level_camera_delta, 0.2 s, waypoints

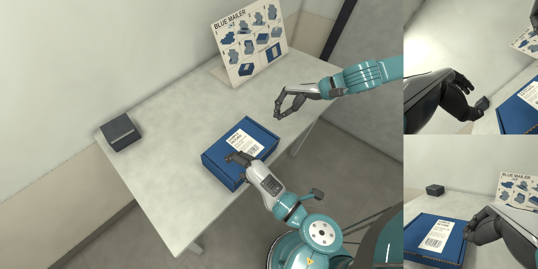R 202 503 411, -48 82 -31, -54 0 84, 0, tips 15 40 124, 22 50 125, 5 49 125. L 51 488 226, -51 66 55, 45 75 -49, 46, tips 15 -16 124, 21 -78 125, 4 -78 125. Base. Camera 675, -8 82 57, 100 10 0

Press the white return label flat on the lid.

R520492524500500500500t501504499i499497499m500499500 L501500500500500500501t500500500 B500500500
